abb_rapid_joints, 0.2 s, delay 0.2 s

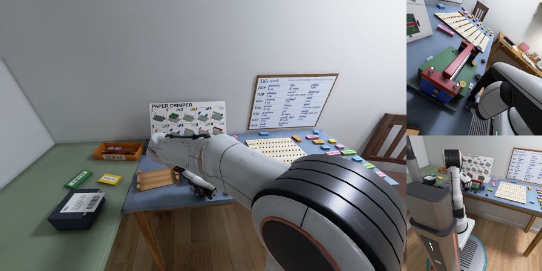R joints -32 1 115 -63 105 98, 446 98 25, 0 0 -100, -2 -100 0, 7, tips 22 46 177, 22 86 178, 9 62 96, -14 58 85, -30 58 77. Torso joints 290. Base. Camera 30 147 577, 84 -9 -54, -11 -99 0
MoveAbsJ [-32.1,1.4,114.8,-63.1,104.8,98.1], vmax, fine, tool0;
g_MoveTo 7.2;
Set_thumb [21.8,45.5,176.6];
Set_index [22.3,85.9,177.9];
Set_middle [9.4,62.2,96.1];
Set_ring [-14.0,57.7,85.1];
Set_little [-30.4,57.5,77.0];
Set_torso [290.0];
Set_base [0.0,0.0,0.0];

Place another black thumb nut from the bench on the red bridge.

MoveAbsJ [-32.5,-2.4,109.8,-68.5,113.7,87.1], vmax, fine, tool0;
g_MoveTo 0.0;
Set_thumb [22.6,58.1,173.3];
Set_index [24.1,74.4,174.6];
Set_middle [9.5,62.3,90.8];
Set_ring [-14.4,59.6,80.2];
Set_little [-30.6,58.9,72.9];
